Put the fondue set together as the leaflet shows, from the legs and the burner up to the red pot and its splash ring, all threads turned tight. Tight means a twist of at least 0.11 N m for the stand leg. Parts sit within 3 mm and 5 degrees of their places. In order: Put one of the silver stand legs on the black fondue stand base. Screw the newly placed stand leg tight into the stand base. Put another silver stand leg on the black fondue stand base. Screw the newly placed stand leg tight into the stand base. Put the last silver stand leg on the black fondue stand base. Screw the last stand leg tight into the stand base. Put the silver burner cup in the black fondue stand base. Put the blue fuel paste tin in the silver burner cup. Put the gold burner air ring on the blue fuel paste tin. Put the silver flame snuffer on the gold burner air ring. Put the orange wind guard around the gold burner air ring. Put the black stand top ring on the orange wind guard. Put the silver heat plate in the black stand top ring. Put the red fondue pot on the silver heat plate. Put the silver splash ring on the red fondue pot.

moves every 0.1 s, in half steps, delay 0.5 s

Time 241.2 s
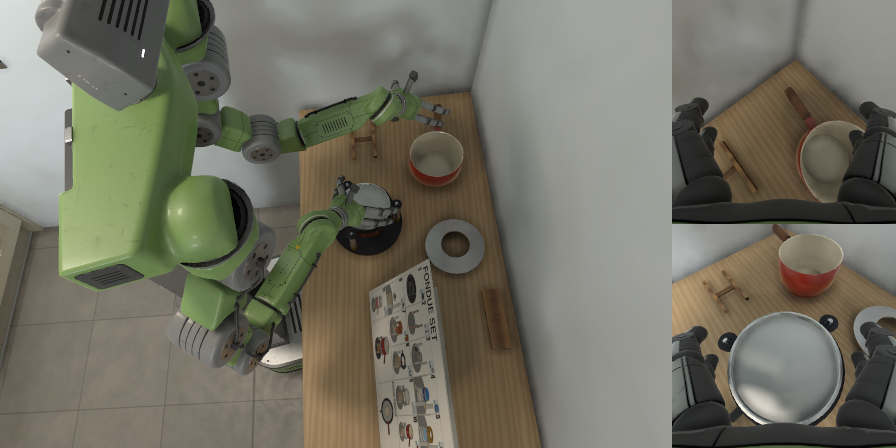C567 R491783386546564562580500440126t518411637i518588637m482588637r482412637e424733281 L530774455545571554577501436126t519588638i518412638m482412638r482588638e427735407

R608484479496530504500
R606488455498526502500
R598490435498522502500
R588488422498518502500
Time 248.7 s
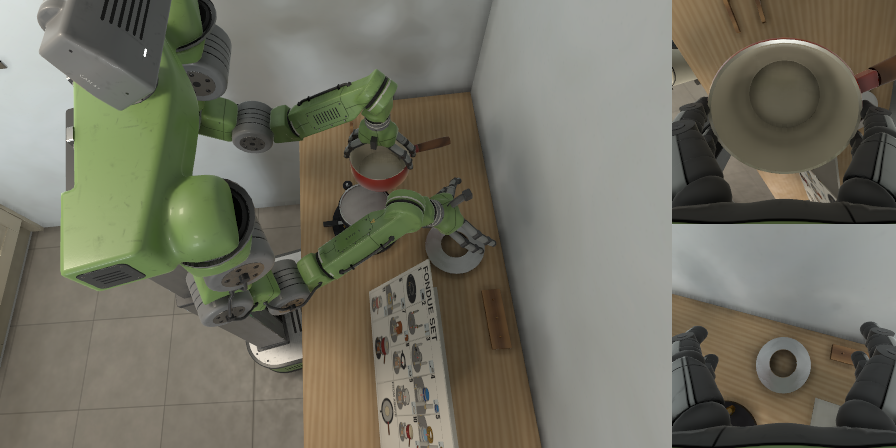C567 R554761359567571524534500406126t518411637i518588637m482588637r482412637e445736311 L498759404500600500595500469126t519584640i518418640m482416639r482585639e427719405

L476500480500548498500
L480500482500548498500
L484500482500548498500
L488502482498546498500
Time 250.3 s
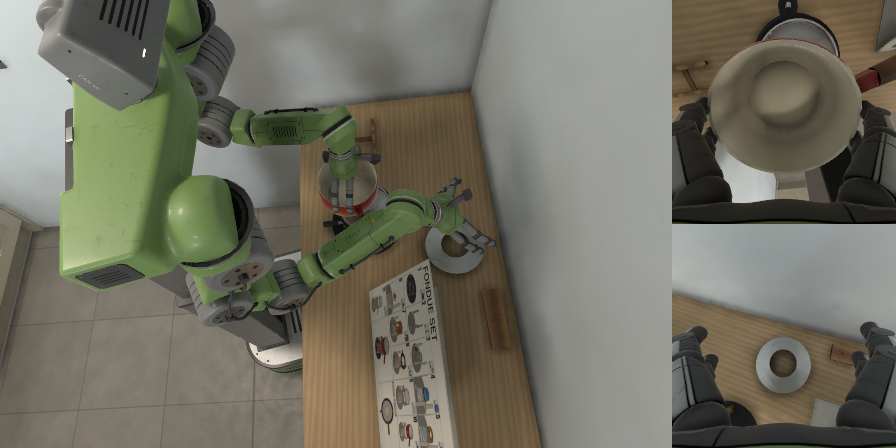C567 R554761359567571524534500406126t518411637i518588637m482588637r482412637e445736311 L479766389500600501480501402126t519584640i518417640m482416639r482585639e405715408

Li501538510m501541511r501455511
L498494500i501538510m501541511r501455511
L500494498498500500500i501538510m501541511r501455511
L512496494i501538510m501541511r501455511
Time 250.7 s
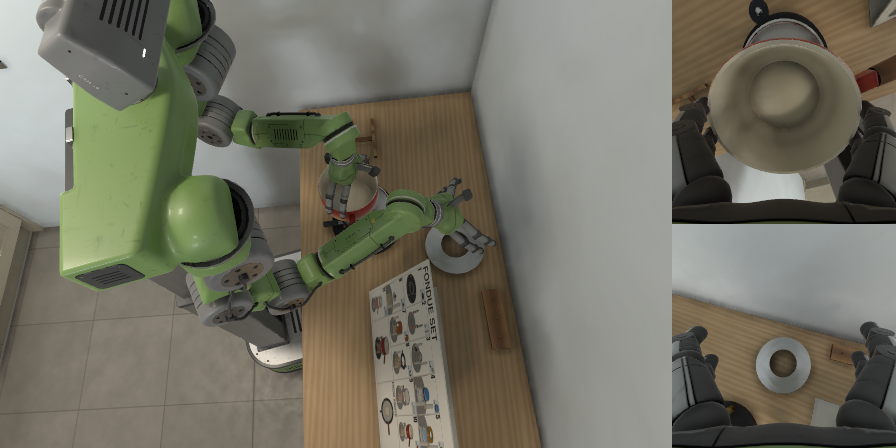C567 R554761359567571524534500406126t518411637i518588637m482588637r482412637e445736311 L479767387500600500459501409126t519584640i518417640m482416639r482585639e406715408

L526498488498502500500i501538510m501541511r501455511
L534498484498502498500i501538510m501541511r501455511
L532498484i501538510m501541511r501455511
L524500486496502498500t498477508i501538510m501541511r501455511
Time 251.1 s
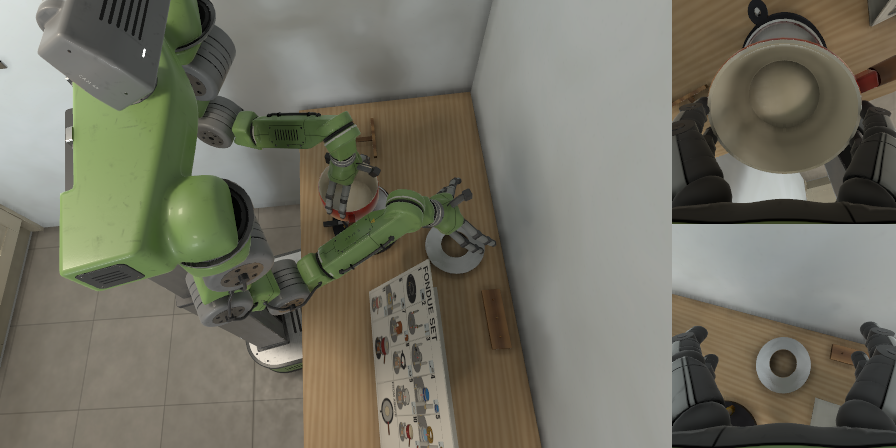C567 R554761359567571524534500406126t518411637i518588637m482588637r482412637e445736311 L480767387500600500459500409126t519584640i518417640m482416639r482585639e406716408

L516502490i501538510m501541511r501454511
L506506496i501538510m501541511r501454511
L500508500i501538510m501541511r501454511
L498508500i501538510m501541511r501454511
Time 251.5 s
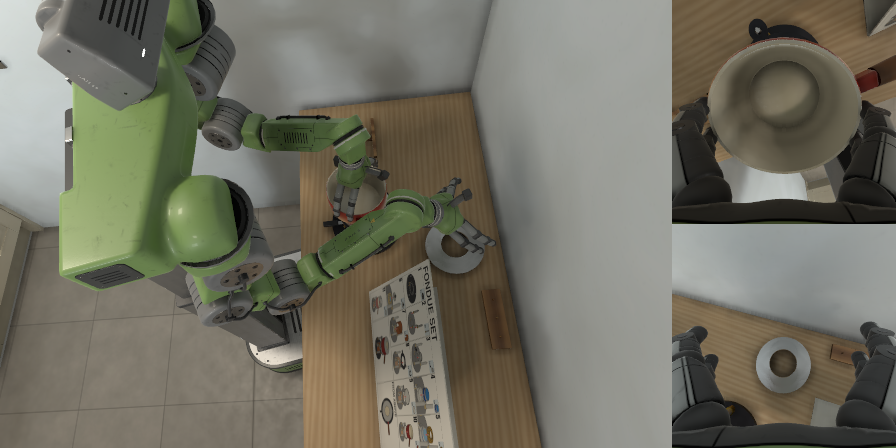C567 R554761359567571524534500406126t518411637i518588637m482588637r482412637e445736311 L485768385500600500458500409126t519584640i518417640m482416639r482585639e411717406

L498504500i501538510m501541511r501454511
L498500498i501538510m501541511r501454511
Li501538510m501541511r501454511
Li501538510m501541511r501454511
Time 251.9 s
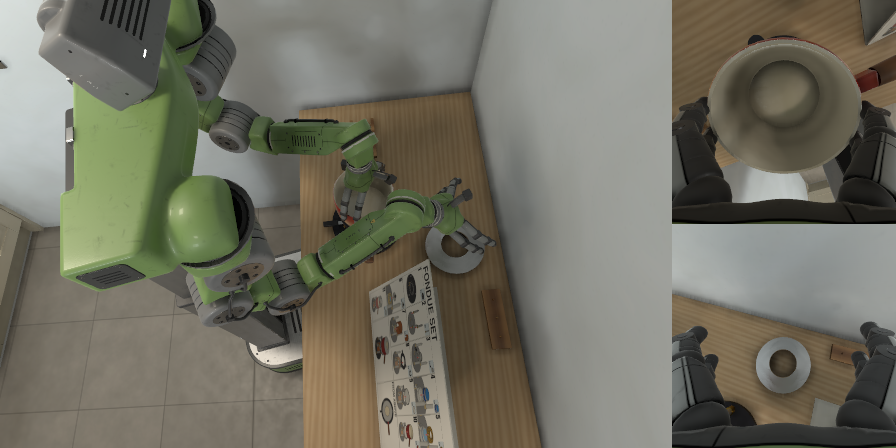C567 R554761359567571524534500406126t518411637i518588637m482588637r482412637e445736311 L489771383500600499457499410126t519584640i518417640m482416639r482584639e415718405

Li501538510m501541511r501454511
L498494500498500500500i501538510m501541511r501454511
Li501538510m501541511r501454511
Li501538510m501541511r501454511
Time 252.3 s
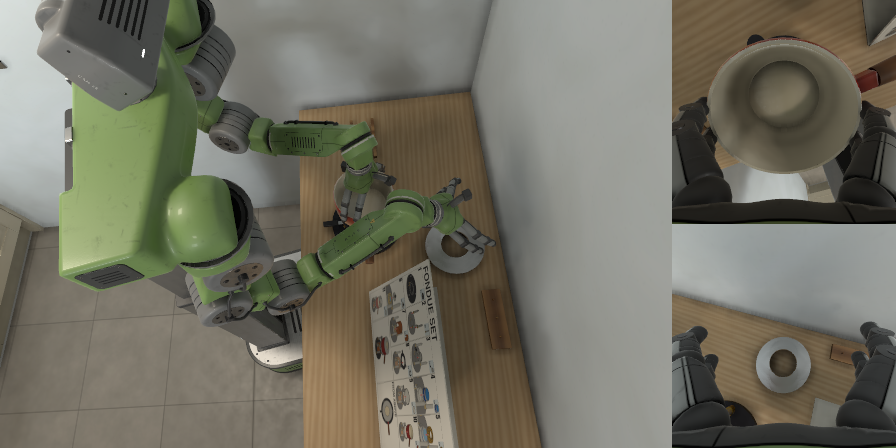C567 R554761359567571524534500406126t518411637i518588637m482588637r482412637e445736311 L489772383501600500457500409126t519584640i518417640m482416639r482584639e415719405

Li501538510m501541511r501454511
Li501538510m501541511r501454511
Li501538510m501541511r501454511
Li501538510m501541511r501454511
Li501538510m501542511r501454511
Lt499478508i501536510m501539511r501456511
L498498500500500500500t499490504i501517506m501518507r501480508
Lt500500499i500500501m500500501r500500501
Lt500501499i500499499m500499499r500501499
Lt500502499i500499499m500499499r500501499
Lt500502499i500499499m500499499r500501499
Lt500503498i500498498m500497498r500502498
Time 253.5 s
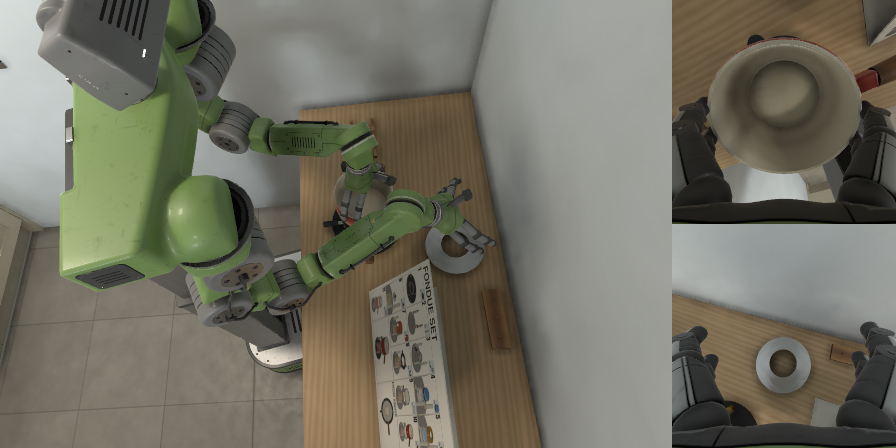C567 R554761359567571524534500406126t518411637i518588637m482588637r482412637e445736311 L489772383501600500457500409126t519584640i518417640m482416639r482585639e415719405

Li500497498r500502499
Lt500501499i500499499m500499499r500502499
Lt500502499i500499500
Lt500502499i500498499m500499500
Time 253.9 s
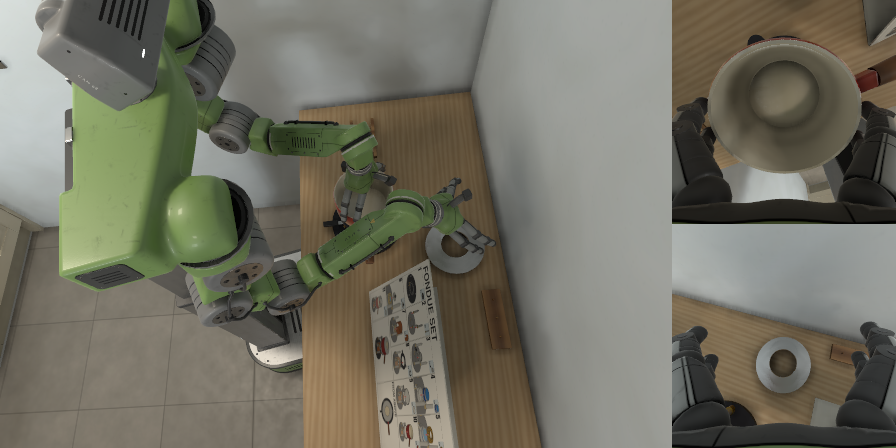C567 R554761359567571524534500406126t518411637i518588637m482588637r482412637e445736311 L489772383501600500457500410126t519586638i518414639m482413638r482587637e415719405

Ri500501499m500501499r500499499
R498512500498498508500t500494495i500507495m500507495r500493495 L498488500i500498499
R498534500494496518500t500488491i500513492m500514492r500487492 L498468500i500498499m500499499r500501500e506498498
R498560502488492530500t500489491i500512493r500488493 L514454506500498498500e516502496
R498586502482488542500 L538448516498494496500e532500492
R498602504478486548500i500502498 L564448528496490492500
R498610504476486552500 L586450536496488490500
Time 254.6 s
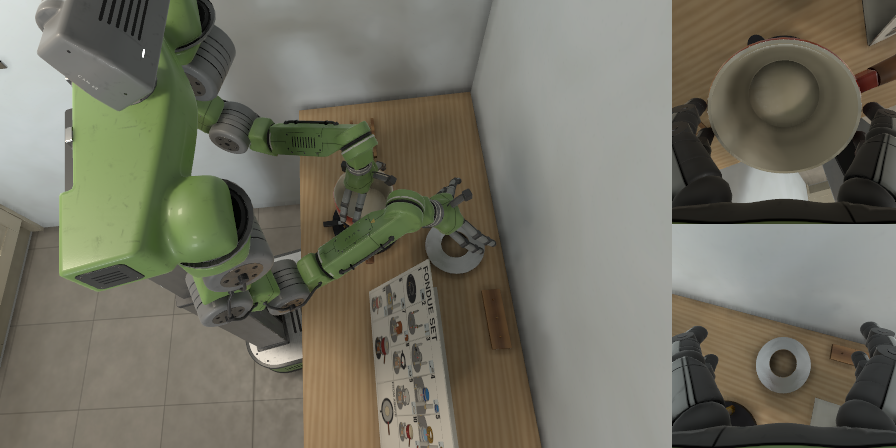C567 R554762359566571524534500406126t518411637i518589637m482589637r482411637e445736311 L489772383501600500457500410126t519590635i518411636m482410636r482590636e415719405

R498606504476486550500 L596454543494486488500
R498598504476486546500 L596454547494484484500
R496580504480488538500 L592458555496482478500
R494554502484492526500 L588464562496476474500
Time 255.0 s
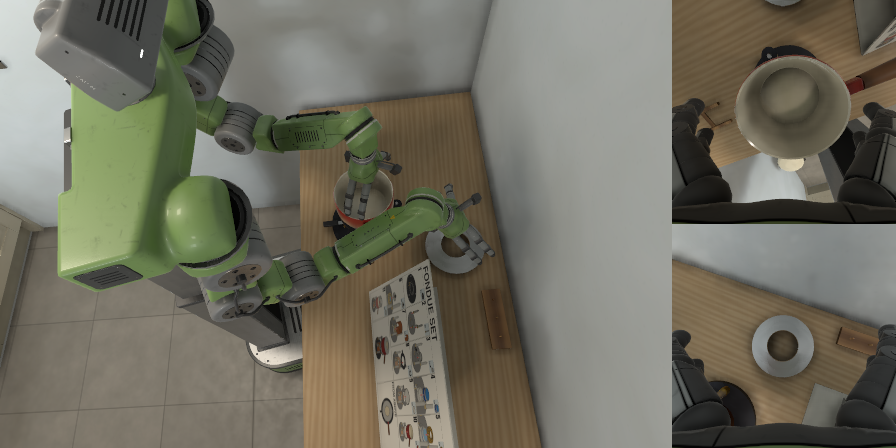C567 R553778360545587519540500409126t518399628i518602629m482602629r482398629e453735315 L494762386504600498460500408126t519591635i518409636m482409635r482591636e419719404

R494528500490496514500 L580472572494470468500
R496508500 L572484580494466462500
L562496588498462458500
L553504594500458454500
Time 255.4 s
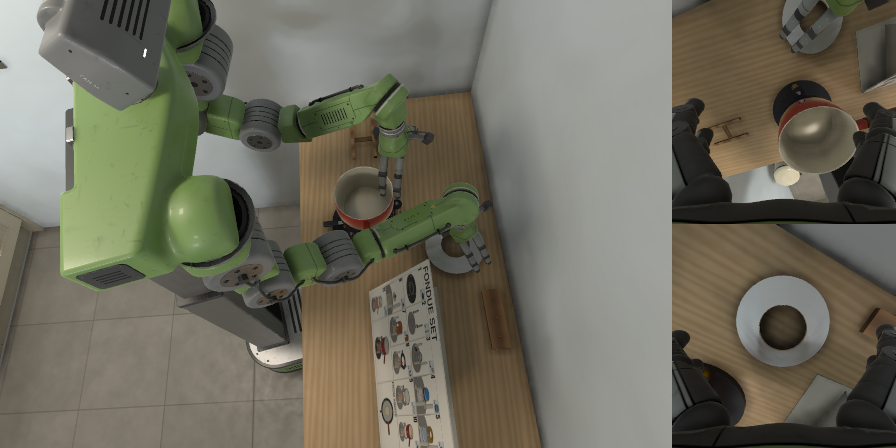C567 R552801360509599505550500413126t518399627i518600630m482602629r482398629e474729324 L516752395514599495471499404126t519591635i518409636m482409635r482591636e433716403

L545514598504456454500
L537524602508456454500
L525532604510460458500
L511538604510464462500
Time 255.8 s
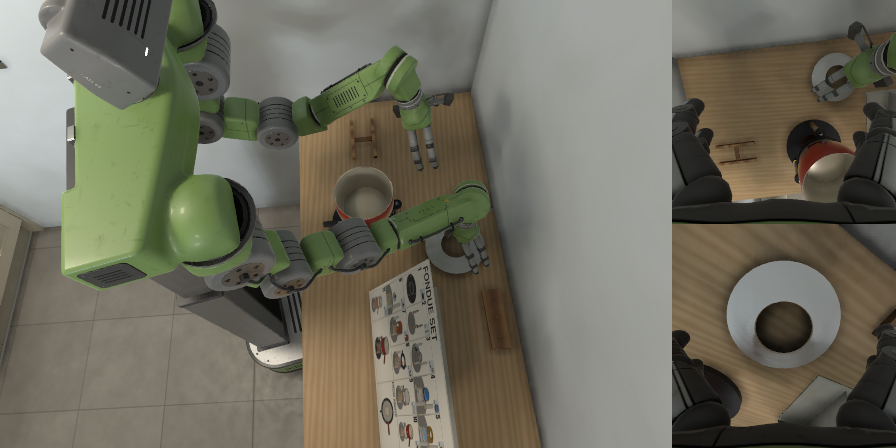C567 R551807360500600499552499415126t518399627i518600630m482602629r482398629e483725329 L534747412537593497493500400126t519591635i518409636m482409635r482591636e440720407

L499542600510470468500
L487544592510478476500
L484538572508484482500
L486530550506488488500
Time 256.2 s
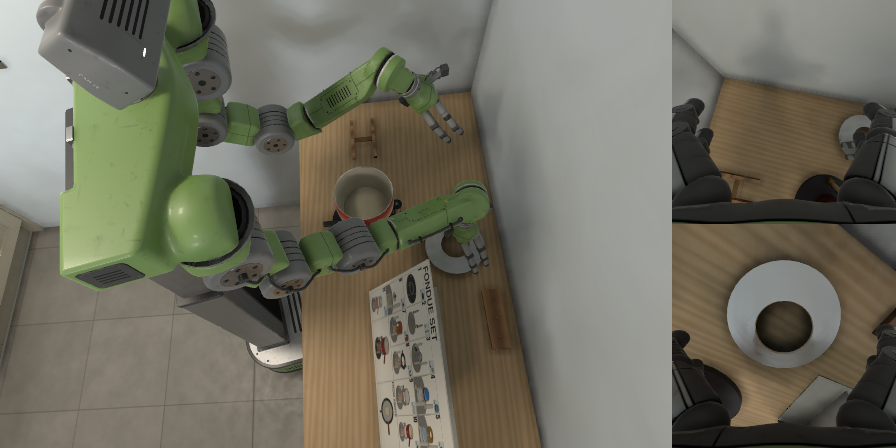C567 R551806360500600499552499415126t518399627i518600630m482602629r482398629e483725329 L545751434562576516524500403126t519591635i518409636m482409635r482591636e436729409

R498500498 L490518528504494494500
hold
L496500498502498498500
hold
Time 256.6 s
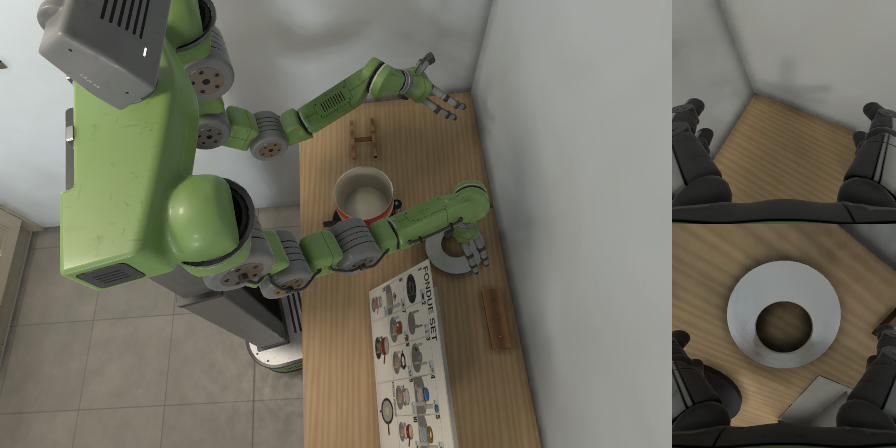C567 R551806360500600499552499415126t518399627i518600630m482602629r482398629e483725329 L545759456571562533543500410126t519591635i518409636m482409635r482591636e429736409

L498498498
hold
hold
R498520500
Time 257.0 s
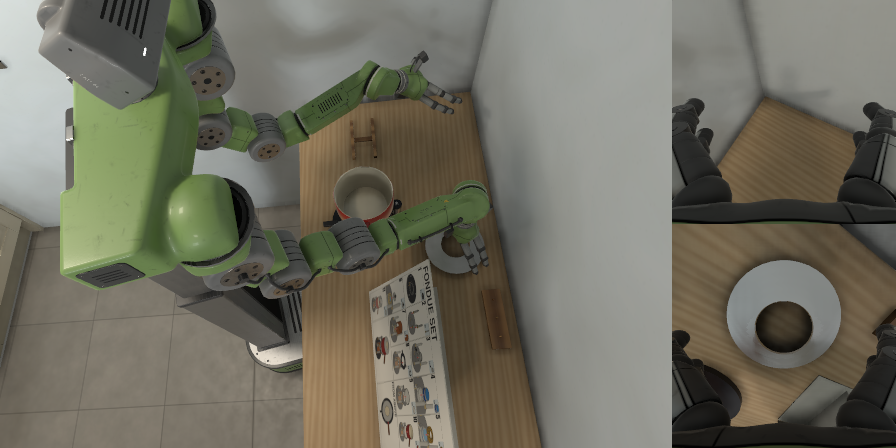C567 R551807360500600499552499415126t518399627i518600630m482602629r482398629e483725329 L544762461572558538546500411126t519591635i518409636m482409635r482591636e427737409

R500542500502500500500
R500548500
R500542500t500503502i500497502m500497502r500503502
R498538500t500501501i500498502m500498501r500502501
R498532500t500504503i500493505m500494505r500506505
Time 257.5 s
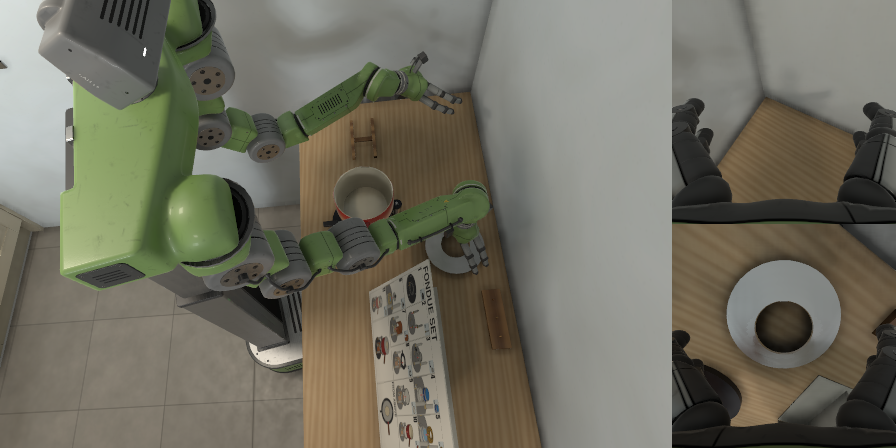C567 R551807360500600499552499415126t518399627i518600630m482602629r482398629e483725329 L544762461572557538547500412126t519591635i518409636m482409635r482591636e427738409

R498516498t500504503i500498501m500497502r500503502
R498504498t500503502i500496503r500504503
Ri500502498m500502497r500499498
Rt500503503i500498500m500497501r500503501
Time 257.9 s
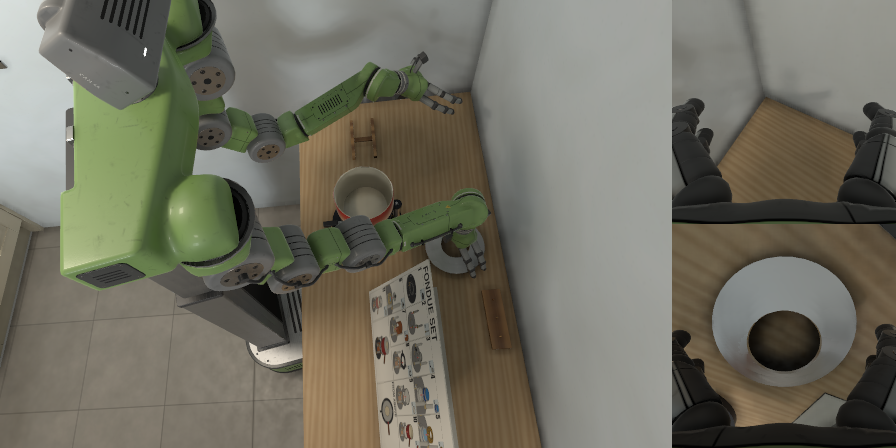C567 R552817361499600500552500415126t518400628i518599631m482601630r482400630e486726330 L544762461572557538547500412126t519591635i518409636m482409635r482591636e427738409

Rt500509507i500493504m500490505r500509505
Rt500511509i500489508m500488508r500512508
Rt500501501i500498501m500499501r500501501
Rt500505502i500490505m500492504r500508504
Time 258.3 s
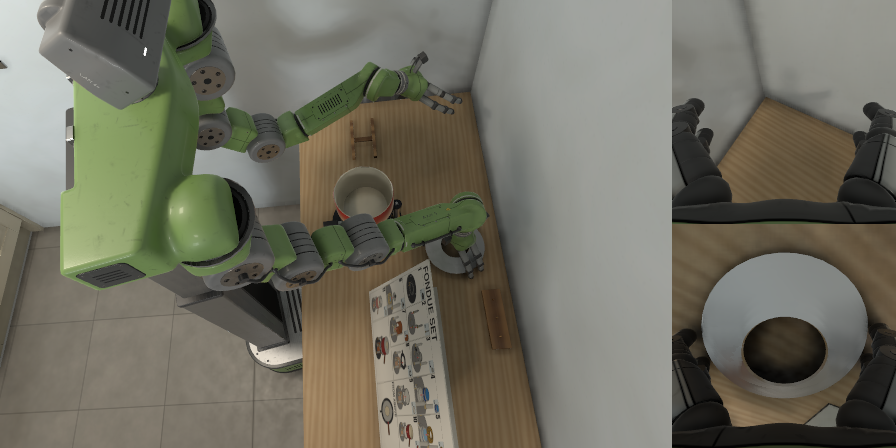C567 R552821361500600500552500415126t518404631i518595634m482597633r482404633e488726331 L544762461572557538547500412126t519591635i518409636m482409635r482591636e427738409

Rt500510504i500483507m500484507r500516506
Rt500513506i500479509m500480508r500520508
hold
hold
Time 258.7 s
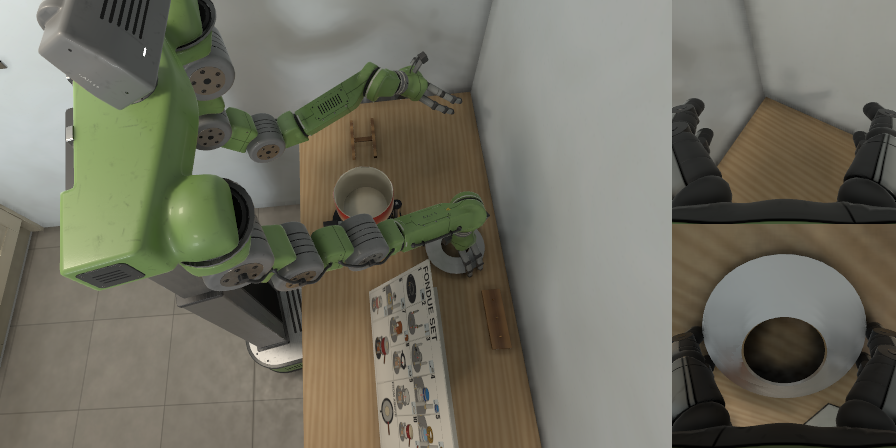C567 R552820361500600500552500415126t518411637i518590637m482591636r482410637e488726331 L543762461572557538547500412126t519591635i518409636m482409635r482591636e427738409

R494480500
R492456500m500483508
R488432508500498500500
R480416514
R474404518
R470400520
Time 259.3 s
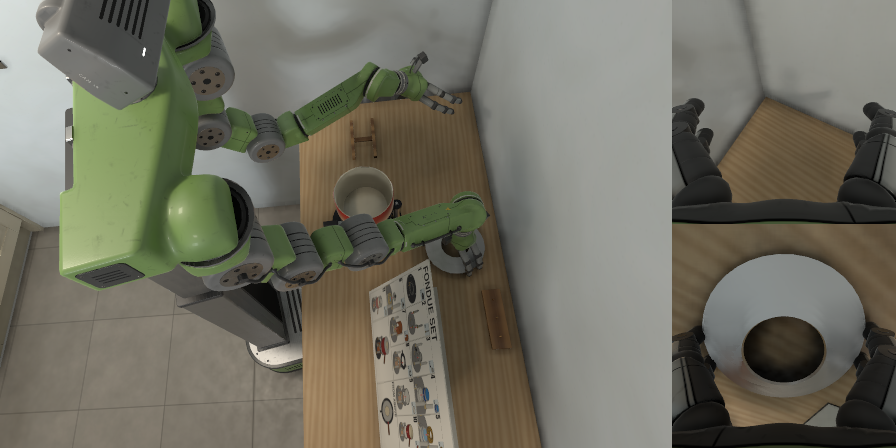C567 R552820361500600500552500415126t519413637i518587638m482588637r482412637e488726331 L544762461572557538547500412126t519591635i518409636m482409635r482591636e427738409

R466400522
R462400522
R458402522
R454404520
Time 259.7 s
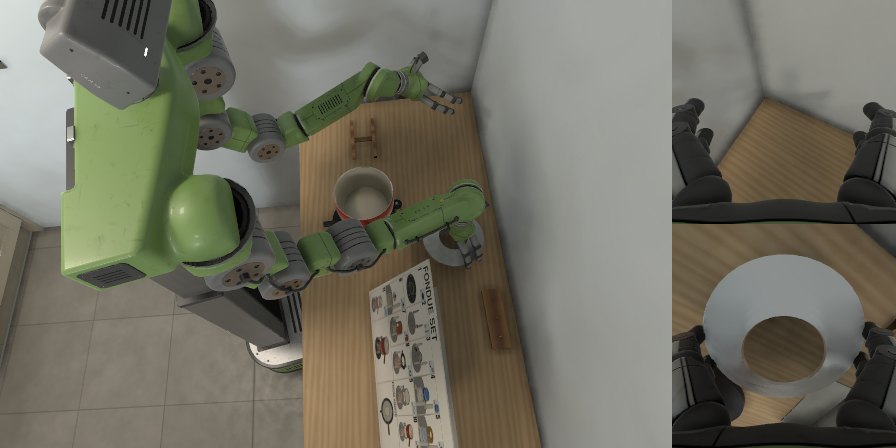C567 R549805363500600500553500415126t519413637i518587638m482588637r482412637e481727329 L544762461572557538547500412126t519591635i518409636m482409635r482591636e427738409

R446408520
R438414520
R424432520
R408452521t499510505r500519508
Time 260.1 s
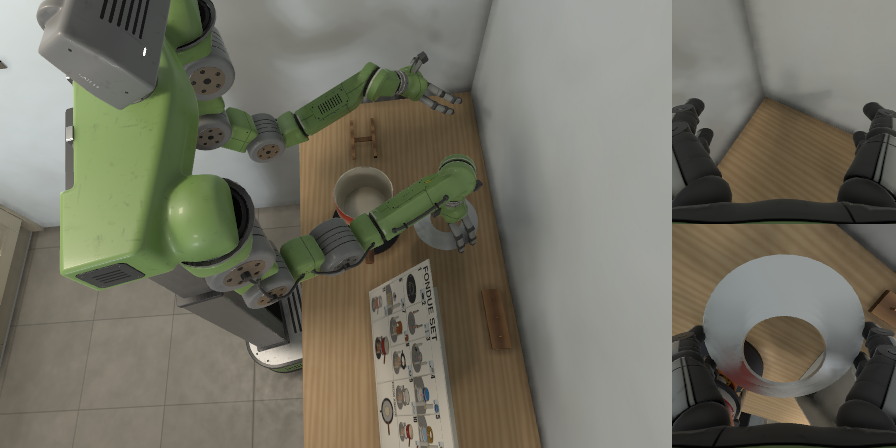C567 R541784367501600500553500415126t519413637i518587638m482588637r482412637e474724329 L544762461572557538547500412126t519591635i518409636m482409635r482591636e427738409

R398474521
R396490519
R394504517
R396514515
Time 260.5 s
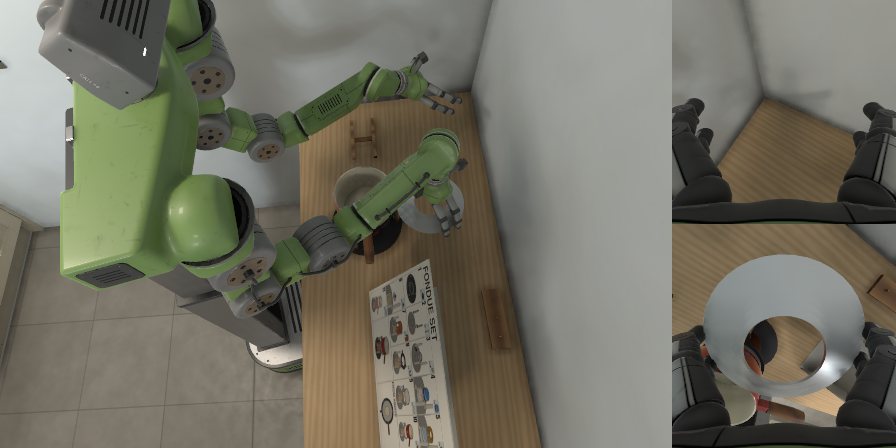C567 R529765372501600500553500415126t519413637i518587638m482588637r482412637e468719328 L544762461572557538547500412126t519591635i518409636m482409635r482591636e427738409

R400520513
R408520511i500483507
R430516510
R452512506
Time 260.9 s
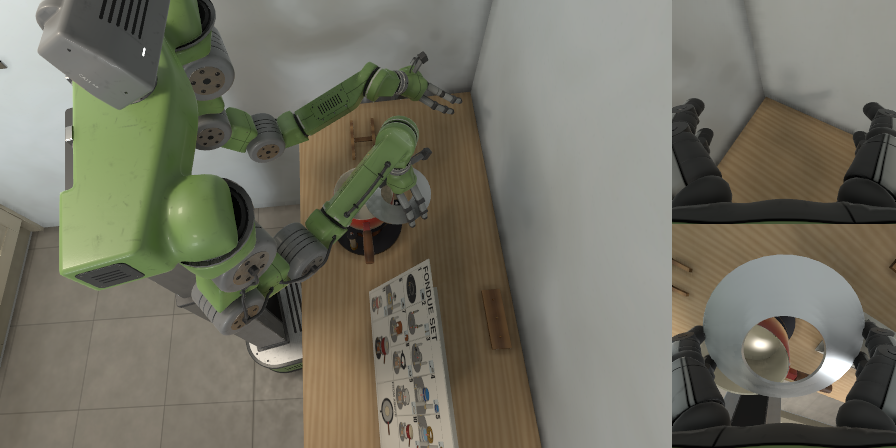C567 R508761376501600500553500415126t519412637i518587638m482588637r482412637e456718324 L543762461572557538547500412126t519591635i518409636m482409635r482591636e427738409

R474506502
hold
hold
hold
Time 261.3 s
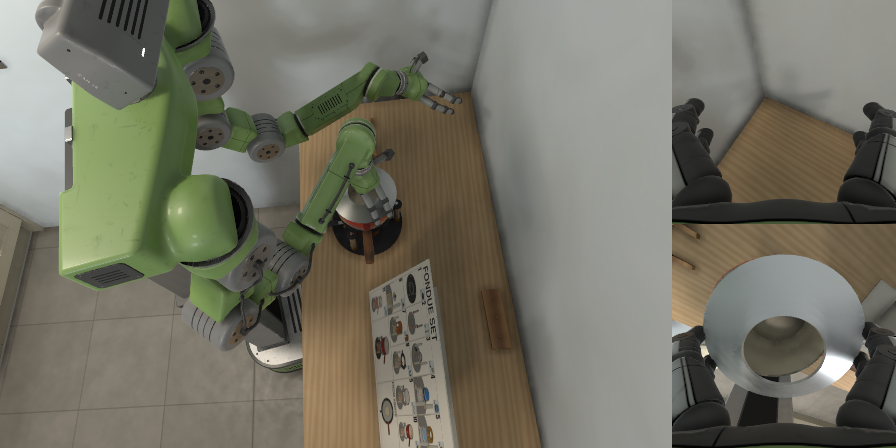C567 R488765379501600500553500415126t519412637i518587638m482588637r482412637e446722318 L543762461572557538547500412126t519591635i518409636m482409635r482591636e427738409

R512500506
R524502512
R526504514r501520509
R522506510502500498500
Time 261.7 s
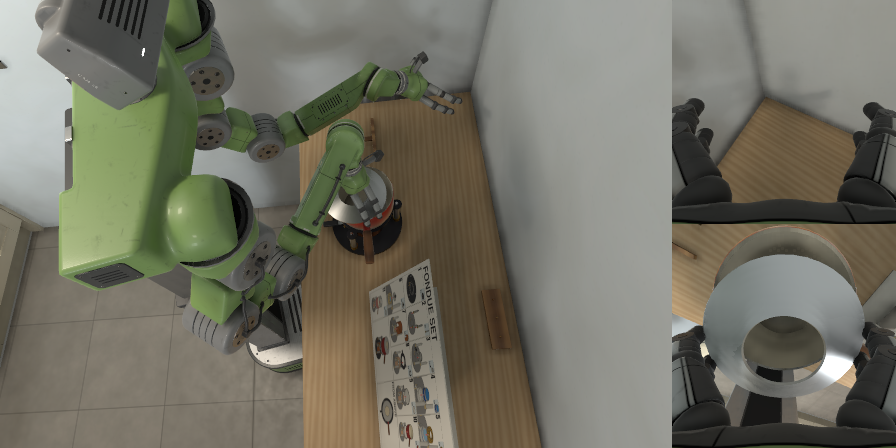C567 R483766380500600500553500415126t519412637i518587638m482588637r482412637e444723316 L544762461572557538547500412126t519591635i518409636m482409635r482591636e427738409

R510510504
R502510500
R498510498
R498510498
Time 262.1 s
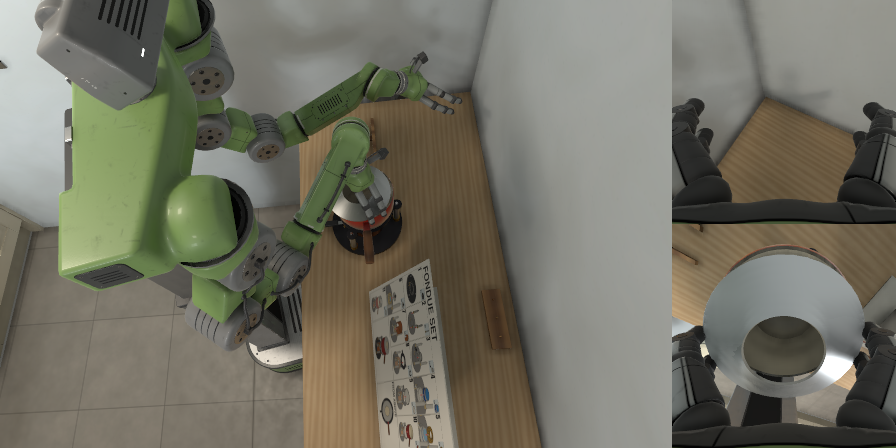C567 R487766382500600500553500415126t519412637i518587638m482588637r482412637e446723319 L543762461572557538547500412126t519591635i518409636m482409635r482591636e427738409

hold
hold
R498498500
hold
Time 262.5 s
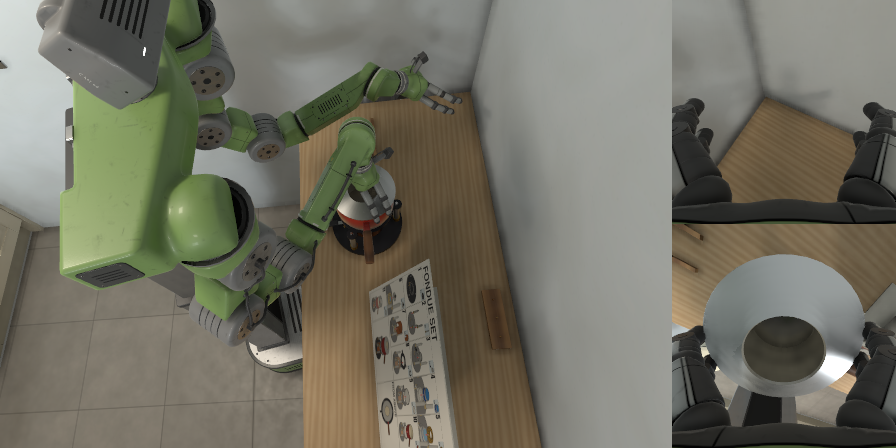C567 R489769383500600501553500415126t519413637i518587637m482588637r482412637e447725320 L544762461572557538547500412126t519591635i518409636m482409635r482591636e427738409

R498500498t499508504i500487506m500488506r500515507
Rt500502501i500496502m500496502r500505502
Rt500499500i500501500m500501500r500499500
Rt500499499i500501499m500501499r500499499
Rt500498498i500502499m500502499r500498499
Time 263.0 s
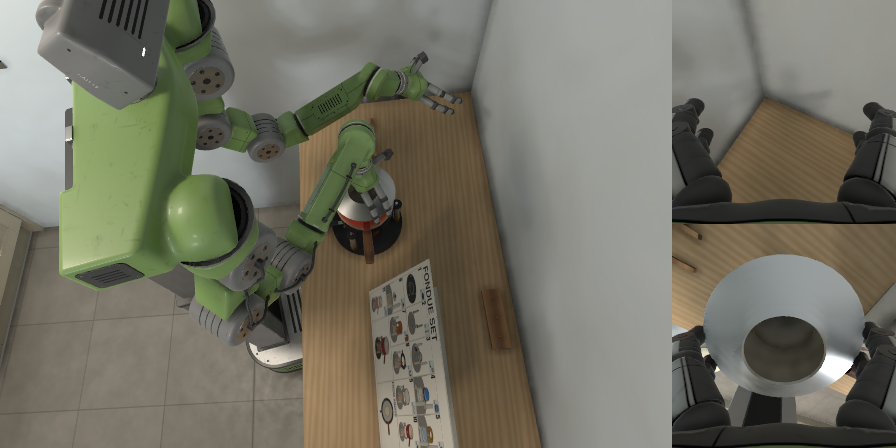C567 R489770383500600501553500415126t519413637i518587637m482588637r482412637e447725320 L544762461572557538547500412126t519591635i518409636m482409635r482591636e427738409

Rt500498498i500502499m500502499r500498499
Rt500496497i500504498m500504498r500496498
hold
Rt500497498i500503498r500497498
Ri500502498
Rt500498499i500502499m500501499r500498499
hold
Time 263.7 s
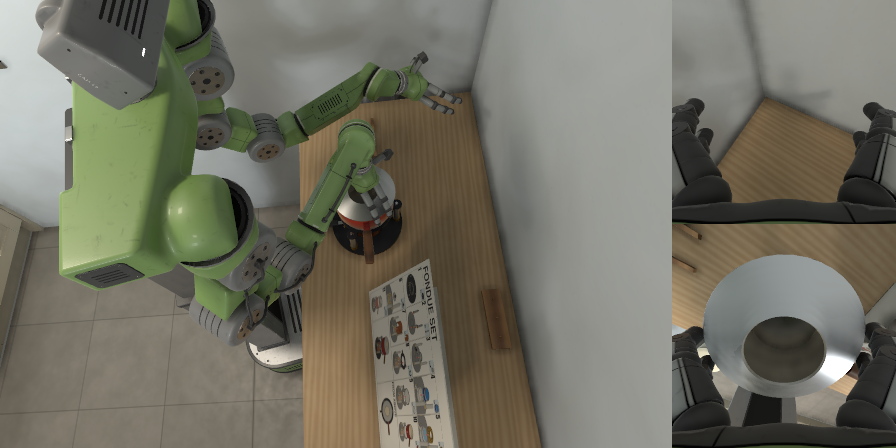C567 R489770383500600501553500415126t519409635i518591635m482592635r482409635e447725320 L544762461572557538547500412126t519591635i518409636m482409635r482591636e427738409

Ri500501499m500501499
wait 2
R498478498
R500456498i500502499
R506446492504500494500
R514442486508500486500
R528440472516502474500
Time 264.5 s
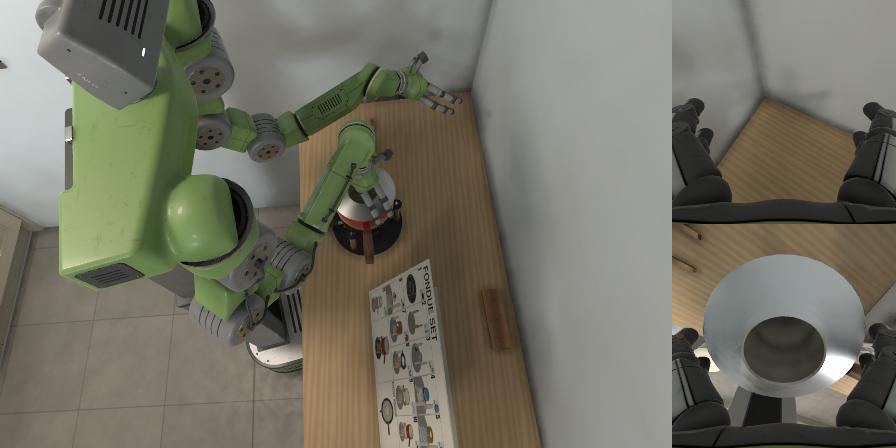C567 R489770383500600501553500415126t519405632i518594633m482595633r482404633e447725320 L544762461572557538547500412126t519591635i518409636m482409635r482591636e427738409

R544440460524502460500
R550442452528502454500
R552442450528504452500
R554444450528504450500
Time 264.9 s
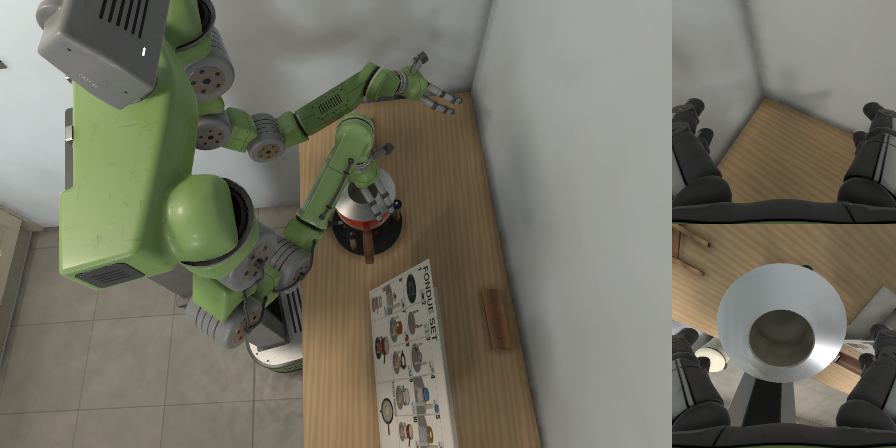C567 R490761382504600503553501415126t519405632i518596633m482595633r482404633e447722320 L544762461572557538547500412126t519591635i518409636m482409635r482591636e427738409

R556446454526502450500
R552448458526502452500
R546452462524504456500
R534462470518504466500
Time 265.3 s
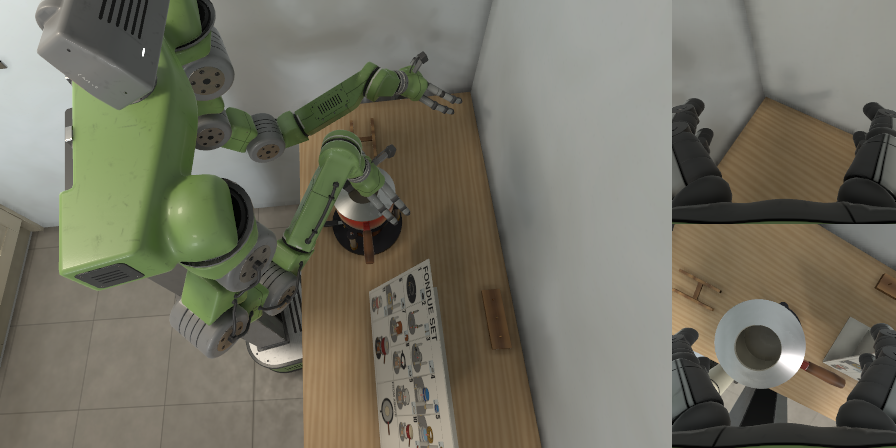C567 R501748374532593521552501415126t519405632i518596633m482595633r482404633e440725309 L543762461572557538547500412126t519591635i518409636m482409635r482591636e427738409

R522476478512502476500
R512488488506500488500
hold
hold
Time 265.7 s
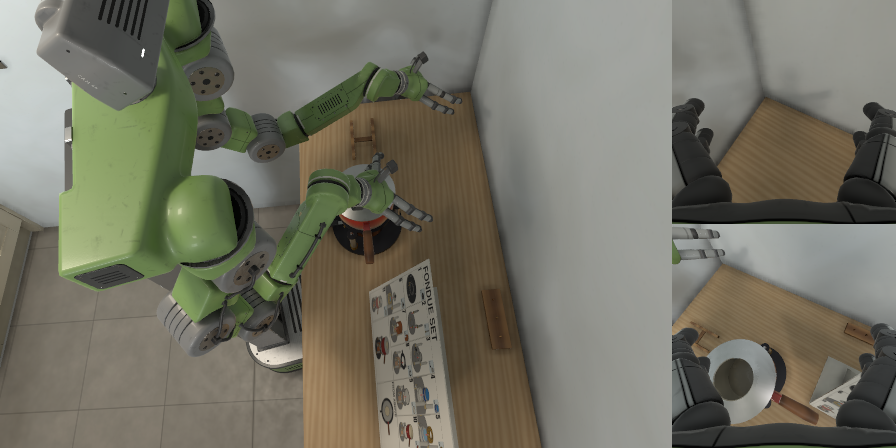C567 R513736365561570536551500414126t519405632i518596633m482595633r482404633e429731298 L544762461572557538547500412126t519591635i518409636m482409635r482591636e427738409

hold
hold
hold
hold
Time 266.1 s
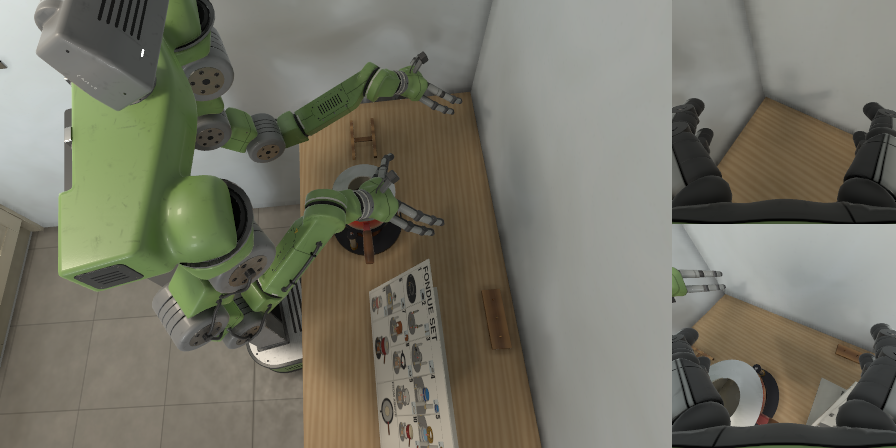C567 R518731361571558541550500413126t519405632i518596633m482595633r482404633e421733294 L543762461572557538547500412126t519591635i518409636m482409635r482591636e427738409

hold
hold
hold
hold
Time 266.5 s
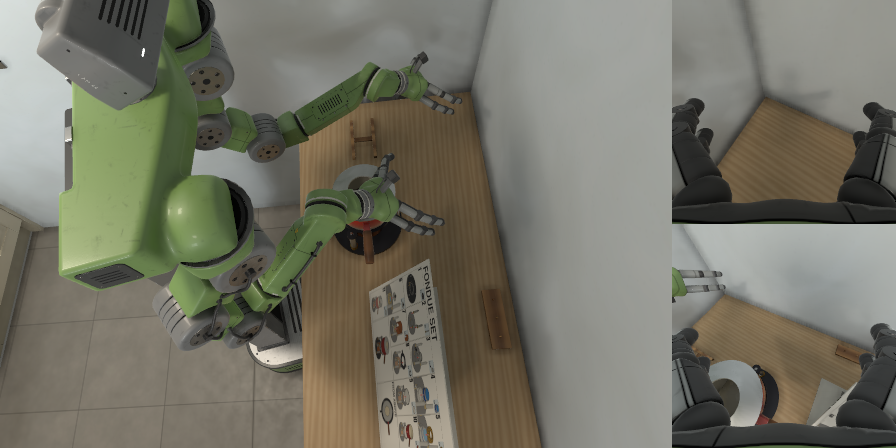C567 R518731362571558541550500413126t519405632i518596633m482595633r482404633e421733294 L544762461572557538547500412126t519591635i518409636m482409635r482591636e427738409

hold
hold
hold
hold
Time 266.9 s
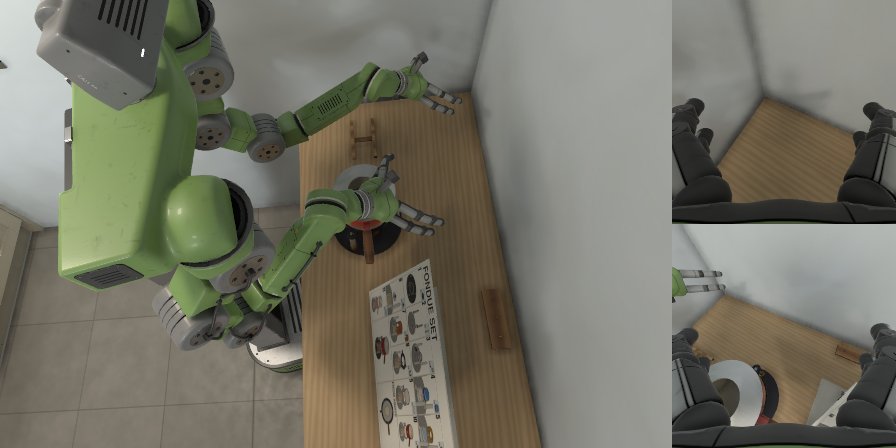C567 R518731362571558541550500413126t519405632i518596633m482595633r482404633e421733294 L544762461572557538547500412126t519591635i518409636m482409635r482591636e427738409

done
